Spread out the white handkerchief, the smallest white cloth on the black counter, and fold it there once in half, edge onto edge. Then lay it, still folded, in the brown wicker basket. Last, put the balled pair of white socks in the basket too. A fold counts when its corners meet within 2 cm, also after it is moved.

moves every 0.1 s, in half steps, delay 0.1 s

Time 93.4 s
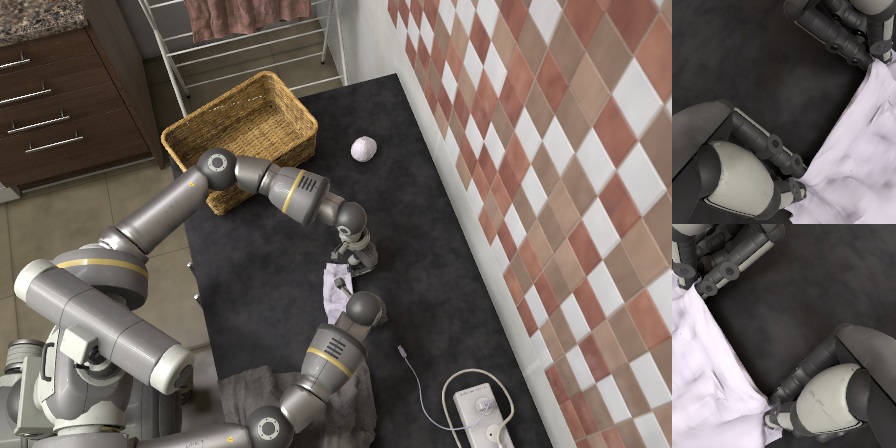C565 R509878368457590495578540548000t511534605i514544606m502541607r489538602l477540591e463825294 L505878396457590495413460527000t514465604i523459605m502462605r490462602l477460592e431813431

L504502502
hold
L500500500
Lr500499500
Rt503514494i503493497m501498497r500505501l498505501 Lt500490496i494506498m501499499r499494501l498495501
Rt502497499i503505500m501509499r499512501l498512501 Lt499505499i496494500m501487501r499487501l498487501
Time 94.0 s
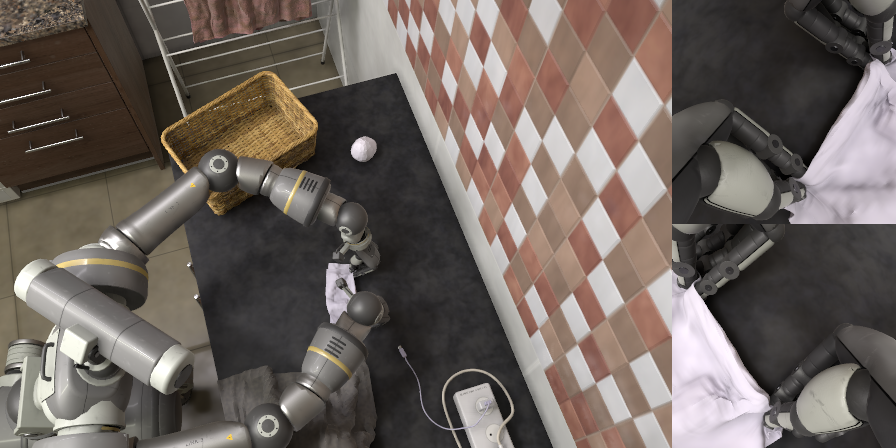C565 R510879368458591495579539548000t511534605i514544606m502541607r489538602l477540591e463825295 L506879397458591495412461527000t514465604i523459605m502462605r490462602l477460592e432814431

Rt501486499i502515500m500515499r499522501l499521501 Lt499515500i497484500m500483500r499479502l499482500
Rt500483500i500517500m501514500r500514500l501517500 Lt500518501i499485499m501483500r500486500l501483499
Rt500486500i500512500m501514500r500510500 Li499486499m500487499l502490499
Rt500494500i500508499m501513499r501508499l501504499 Lt500506501i498494500m501492500r501493499l501495499
Rm500512500r501509499 Lt500501500i499498500m501493501r501492500l501498500
